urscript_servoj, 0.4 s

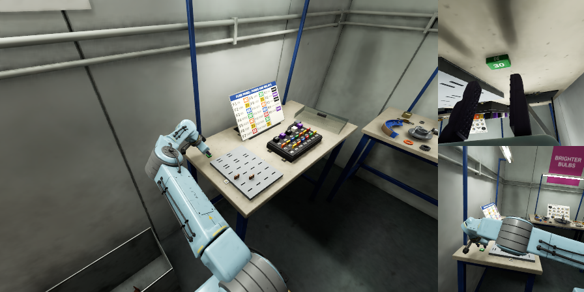R joints -4 78 -61 59 20 63 41, 694 -311 42, -3 -50 -87, 100 -6 0, 37. Torso joints 575. Base. Head -38 38. Camera 7 131 712, 61 -49 -62, -62 -78 0
servoj([-0.0681, 1.3633, -1.0634, 1.0224, 0.3496, 1.1029, 0.7133])
rq_move(125)
set_torso([0.575])
set_base([0.000, 0.000, 0.0000])
set_head([-0.6697, 0.6700])

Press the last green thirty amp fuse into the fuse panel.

servoj([-0.0367, 1.4146, -1.0581, 0.9665, 0.3555, 1.1062, 0.7500])
